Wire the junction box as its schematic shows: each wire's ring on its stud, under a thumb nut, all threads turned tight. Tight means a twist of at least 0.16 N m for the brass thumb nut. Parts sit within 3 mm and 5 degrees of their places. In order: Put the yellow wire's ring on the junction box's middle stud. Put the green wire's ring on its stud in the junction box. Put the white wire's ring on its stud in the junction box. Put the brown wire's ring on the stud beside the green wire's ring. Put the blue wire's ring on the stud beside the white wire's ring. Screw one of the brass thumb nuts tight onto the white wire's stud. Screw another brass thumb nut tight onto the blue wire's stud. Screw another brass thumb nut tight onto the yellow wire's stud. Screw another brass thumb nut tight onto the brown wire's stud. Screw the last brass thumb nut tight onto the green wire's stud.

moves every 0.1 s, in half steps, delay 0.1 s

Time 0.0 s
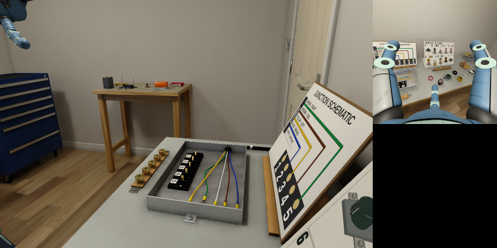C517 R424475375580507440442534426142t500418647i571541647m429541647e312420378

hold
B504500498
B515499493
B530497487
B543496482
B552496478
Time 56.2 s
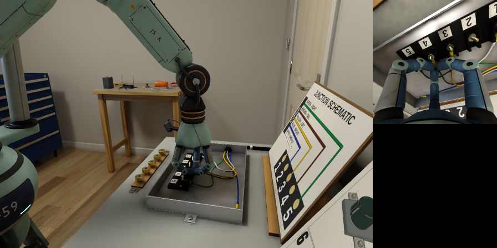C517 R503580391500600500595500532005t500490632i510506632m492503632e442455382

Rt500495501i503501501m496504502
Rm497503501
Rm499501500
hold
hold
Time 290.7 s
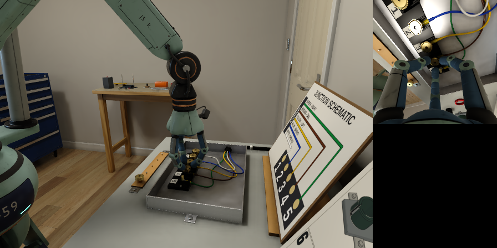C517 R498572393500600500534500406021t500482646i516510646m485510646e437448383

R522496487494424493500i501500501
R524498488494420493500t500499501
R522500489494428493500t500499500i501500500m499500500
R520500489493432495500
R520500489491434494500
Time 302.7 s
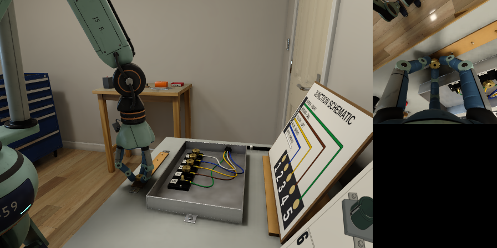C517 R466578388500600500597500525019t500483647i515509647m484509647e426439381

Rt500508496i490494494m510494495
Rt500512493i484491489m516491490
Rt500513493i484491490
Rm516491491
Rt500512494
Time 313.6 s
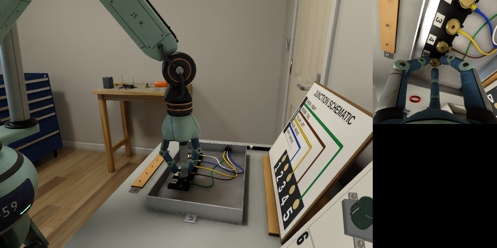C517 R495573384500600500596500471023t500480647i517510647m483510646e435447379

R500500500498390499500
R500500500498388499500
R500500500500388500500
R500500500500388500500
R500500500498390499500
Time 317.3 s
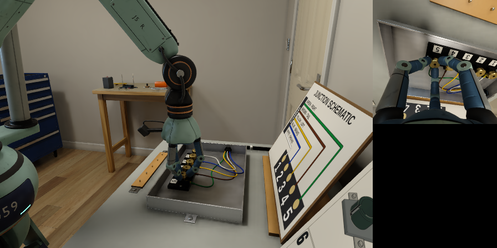C517 R495574384500600499561501579017t500483647i514508647m486508646e436448379

R499498502500612500500
R499498502500612500500
R499500502500612500500
R500500500503612499500
R500498500503612499500
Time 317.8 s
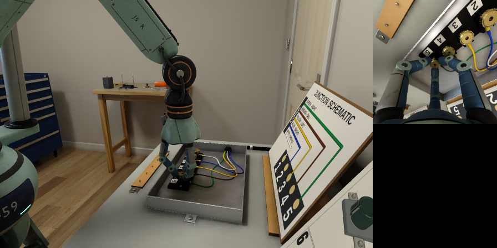C517 R495575384500600500599500488017t500484647i514508647m486509646e436448379

R500498500500612500500
R499500502500610500500
R499500502500610500500
R500498500500612500500m512492493
R500500500500612500500
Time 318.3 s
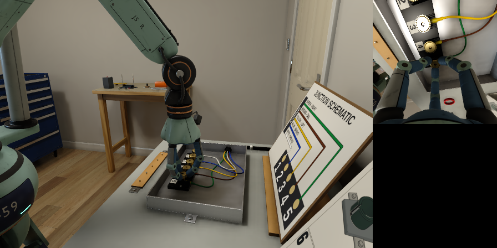C517 R495575384500600500540500408017t500484647i514508647m486509646e436448379

R500500500501612498500
R500498500501610498500
R500498500502612501500
R500500500502612501500
R500500500500612500500
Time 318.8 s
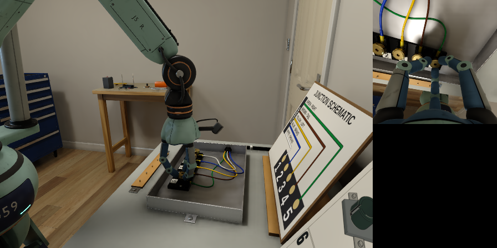C517 R495575384500600500441500419017t500484647i514508647m486509646e436448379

R500498500500604500500
R500498500500566500500
hold
R498500499500504500500
hold
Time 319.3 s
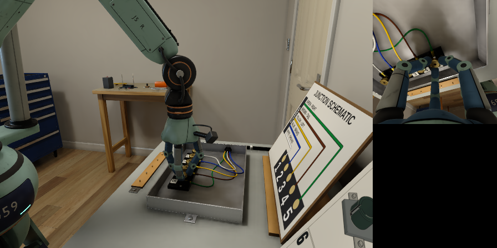C517 R495575384500600500406500467017t500484647i514508647m486508646e436448379

Rt500508497i490494495m508494496
Rt500503499i497498499m503498499
Rt500499500i501501500m499501500
Rt500497500i503502500m498502500
R500500500
hold
R500498500500492500500
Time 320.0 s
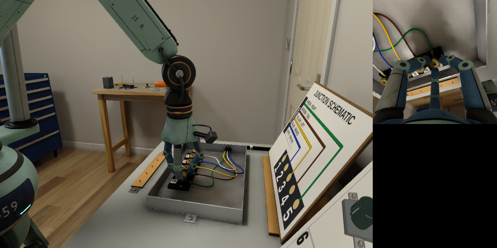C517 R495574384500600500406500467023t500480647i517510647m484510646e436448379

R500494500500454500500
R500490500500412500500t500500499
R500494500500394500500m499500500
R500498500500388500500
R500500500500390500500
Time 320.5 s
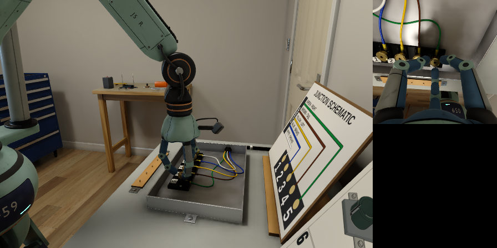C517 R495573384500600500444500417024t500480646i517510647m483510646e435447379

R500500500498390499500
R500500500498390499500
R500500500500388500500
R500500500500388500500
R500500500500388500500
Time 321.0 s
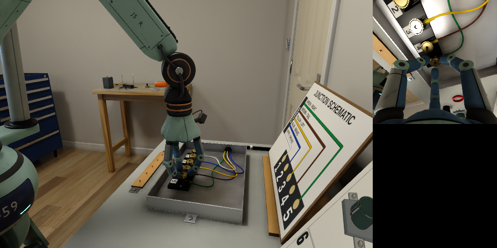C517 R495573384500600500543500410024t500480646i517510647m483510646e435447379

R500500500500388500500
R500500500500390500500
R500500500498388499500
R500500500498390499500
R500500500500390500500
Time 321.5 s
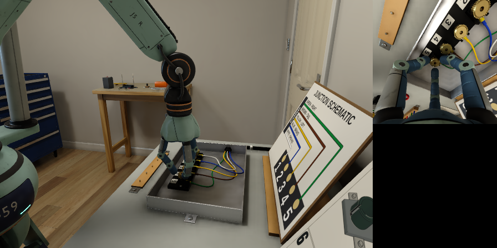C517 R495573384500600500600500492024t500480646i517510647m483510646e435447379

R500500500499388502500
R500500500498388499500
R500500500498388499500
R500500500500388500500
R500500500500388500500
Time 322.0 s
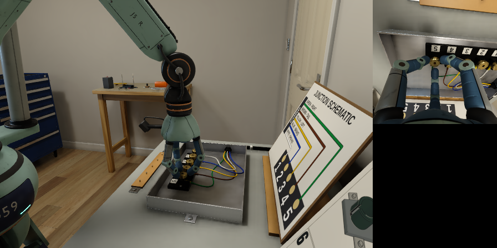C517 R495573384500600500557500582024t500480646i517510647m483510646e435447379

R500500500498390499500
R500500500498390499500
R500500500500390500500
R500500500500388500500
R500500500498388499500
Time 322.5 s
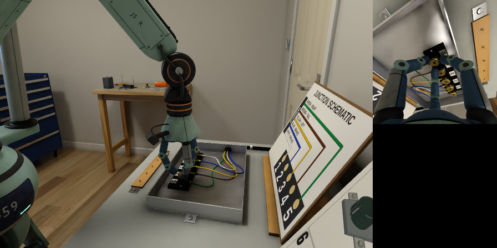C517 R495573384500600500459500591024t500480646i517510647m483510646e435447378

R500502500498388499500
R500506500498388499500
R500510500500396500500
R500506500500434500500
R500502500
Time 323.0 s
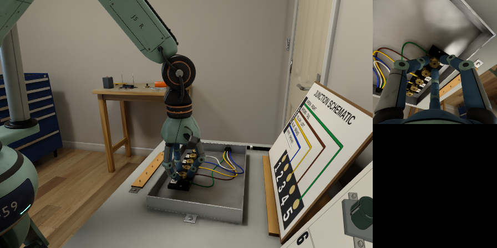C517 R495574384500600500403500522024t500480646i517510647m483510646e436447379

hold
R500500500500500500500
hold
Rt500504500i495497499m504498500
hold
Rt500504500m504498500
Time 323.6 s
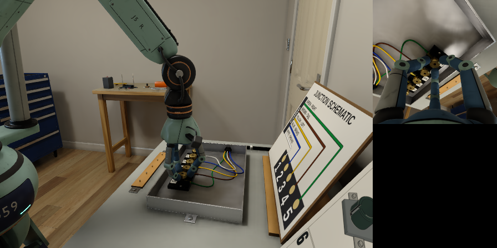C517 R495574384500600500401500513021t500482646i516509647m484509646e436448379

Rt500501499i498499499m501499499
Rt500504498i494496497m505496497
Rt500508496i489494494m510494494
R500500500500508500500t500510496i487492493m512493494
R500500500500546500500
R500500500500588500500t500509496
R500500500500608500500
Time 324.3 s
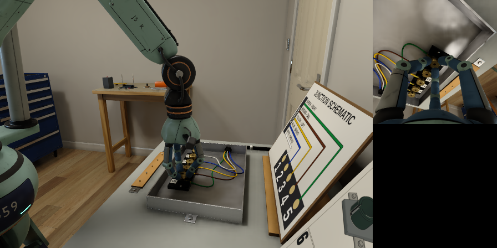C517 R495575384500600500406500535017t500483646i514508646m487509646e436448379

R500500500502610501500
R500500500502610501500
R500500500500612500500
R500500500500612500500
R500498500502612501500m510492494
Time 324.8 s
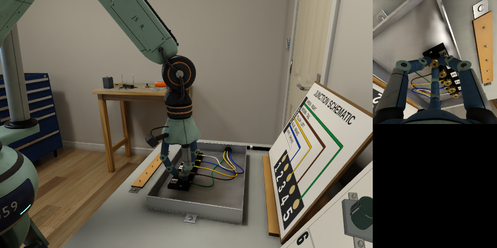C517 R495575384500600500482500598017t500483646i514508646m487509646e436448379

R500500500502612501500
R498500499500610500500
R498498499500612500500
R498500499502612501500
R498500499502612501500
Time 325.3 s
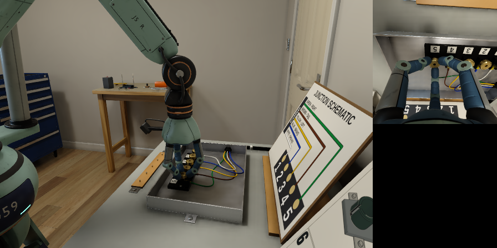C517 R495575384500600500576500565017t500483646i514508646m486509646e436448379

R497500501500612500500
R497500501500612500500
R497500501502612501500
R497500501502610501500
R497500501500612500500
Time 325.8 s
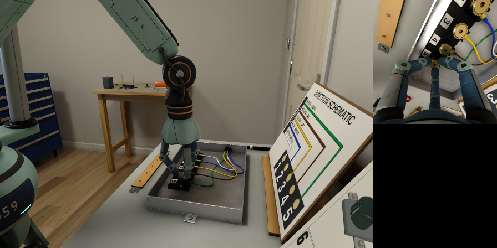C517 R495575384500600500594500467017t500484646i514509646m486509646e436448379

R499500502500610500500
R499498502500612500500
R499498502502610501500
R499500502503610499500
R499500502500612500500
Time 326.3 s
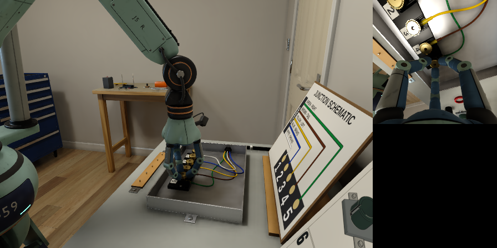C517 R495575384500600500520500402017t500484646i514509646m486509646e436448379

R499498502500612500500
R499500502500610500500
R499500502500610500500
R499498502500610500500i489492494m509491494
R499498502500604500500
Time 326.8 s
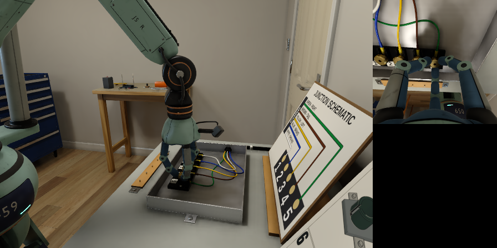C517 R495575384500600500426500433017t500483646i514508646m487509646e436448379

R499500502500566500500
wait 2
R502498501500500500500
Rt500507497i491495495m507494496
Rt500502499i497498499m502498499
Rt500499500i501500500m499500500
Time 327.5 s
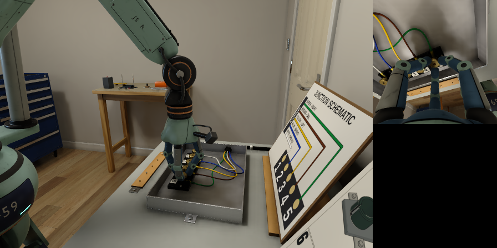C517 R495575384500600500406499467018t500483646i515508647m486509646e436448379

Rt500498500i502501500m498501500
R500500500
hold
R500500500500492500500
R500496500500454500500
R500490500500412500500
R500492500500392500500i499499500
